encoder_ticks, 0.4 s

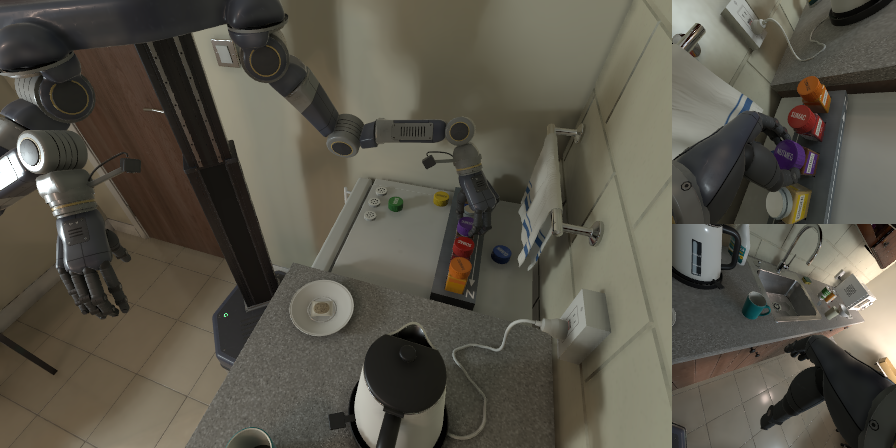R joints 52 63 -78 127 40 -97 58, 425 -159 302, 0 0 -100, 100 0 0, 96, tips 15 -12 123, 21 106 124, 4 106 125, -13 107 122, -28 104 102. L joints 81 38 -33 65 47 -73 -50, 399 600 125, -1 0 -100, -100 -6 1, 41, tips 16 -17 125, 25 -73 126, 6 -74 125, -11 -42 56, -22 -42 51. Torso joints 749. Base. Camera 910 113 791, -68 18 -71, 32 94 -7
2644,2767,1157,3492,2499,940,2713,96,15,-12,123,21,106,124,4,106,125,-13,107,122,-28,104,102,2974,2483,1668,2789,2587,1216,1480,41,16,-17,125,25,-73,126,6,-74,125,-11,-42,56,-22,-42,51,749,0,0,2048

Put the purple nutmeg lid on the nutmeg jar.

2645,2767,1158,3493,2500,940,2713,96,15,-12,123,21,106,124,4,106,125,-13,107,122,-28,104,102,2981,2463,1668,2821,2557,1230,1537,52,16,-13,125,24,-80,126,6,-80,125,-11,-43,58,-21,-41,53,748,0,0,2048
